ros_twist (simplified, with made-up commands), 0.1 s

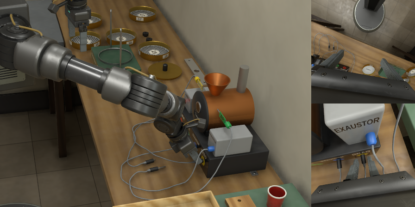R 606 -393 59, 54 -9 -84, -16 -99 0, 26. L 316 -33 379, 0 0 -100, 0 100 0, 110. Camera -157 -1553 1159, 38 75 -54, 90 -43 5

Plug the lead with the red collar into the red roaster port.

right_twist: {linear: {x: -0.162, y: 0.108, z: 0.037}, angular: {x: 0.00, y: 0.00, z: 0.22}}
right_gripper: {position: 0.026}
left_twist: {linear: {x: 0.000, y: 0.000, z: 0.000}, angular: {x: 0.00, y: 0.00, z: 0.00}}
left_gripper: {position: 0.110}
